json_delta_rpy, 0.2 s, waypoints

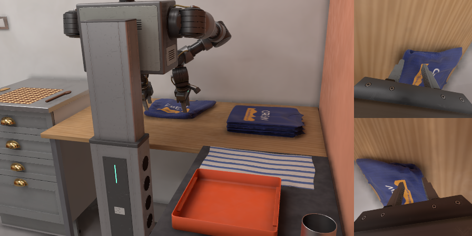R 416 -120 70, 40 0 -92, -92 1 -40, 46. L 415 98 70, 40 0 -92, 92 1 40, 46. Base. Camera -1279 -640 628, 89 30 -33, 31 -95 -4

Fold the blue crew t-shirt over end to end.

{"right": {"position": {"x": 9.5, "y": -3.9, "z": 26.6}, "rotation": {"roll": 0.9, "pitch": 2.5, "yaw": -2.8}}, "left": {"position": {"x": 9.7, "y": 4.3, "z": 26.2}, "rotation": {"roll": -1.2, "pitch": 2.7, "yaw": 2.7}}, "base": {"forward": 0.1, "left": 0.0, "turn_left": 0.0}}
